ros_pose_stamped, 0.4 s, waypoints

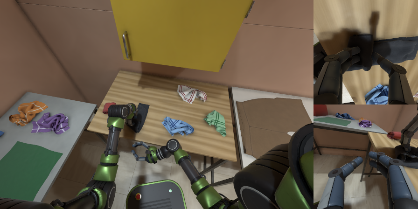R 367 80 800, 48 85 -21, 87 -42 26, 14, tips 0 -16 145, 12 15 147, -12 15 147. L 550 74 822, 6 -3 -100, 82 -56 7, 26, tips 0 22 146, 12 -21 147, -12 -21 146. Base. Head -9 54. Camera 104 -11 1595, 57 -9 -81, -15 -99 0
right_pose: {position: {x: 0.3668, y: 0.0797, z: 0.8001}, orientation: {x: -0.613, y: -0.479, z: -0.580, w: 0.244}}
right_gripper: {position: 0.0138}
right_thumb: {thumb_x: 0.0000, thumb_y: -0.0158, thumb_z: 0.1454}
right_index: {index_x: 0.0115, index_y: 0.0151, index_z: 0.1467}
right_middle: {middle_x: -0.0115, middle_y: 0.0151, middle_z: 0.1468}
left_pose: {position: {x: 0.5503, y: 0.0737, z: 0.8217}, orientation: {x: 0.884, y: 0.466, z: 0.017, w: 0.028}}
left_gripper: {position: 0.0263}
left_thumb: {thumb_x: 0.0000, thumb_y: 0.0222, thumb_z: 0.1456}
left_index: {index_x: 0.0115, index_y: -0.0214, index_z: 0.1466}
left_middle: {middle_x: -0.0115, middle_y: -0.0209, middle_z: 0.1465}
base: {forward: 0.0000, left: 0.0000, turn_left: 0.000}
head: {pan: -0.152, tilt: 0.951}

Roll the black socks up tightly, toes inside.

right_pose: {position: {x: 0.3666, y: 0.0797, z: 0.8002}, orientation: {x: -0.613, y: -0.479, z: -0.580, w: 0.244}}
right_thumb: {thumb_x: 0.0000, thumb_y: -0.0166, thumb_z: 0.1460}
right_index: {index_x: 0.0115, index_y: 0.0152, index_z: 0.1468}
right_middle: {middle_x: -0.0115, middle_y: 0.0146, middle_z: 0.1469}
left_pose: {position: {x: 0.5484, y: 0.0712, z: 0.8360}, orientation: {x: 0.887, y: 0.461, z: -0.005, w: -0.015}}
left_gripper: {position: 0.0258}
left_thumb: {thumb_x: 0.0000, thumb_y: 0.0220, thumb_z: 0.1456}
left_index: {index_x: 0.0115, index_y: -0.0214, index_z: 0.1465}
left_middle: {middle_x: -0.0115, middle_y: -0.0210, middle_z: 0.1465}
base: {forward: 0.0002, left: 0.0000, turn_left: 0.000}
head: {pan: -0.152, tilt: 0.949}
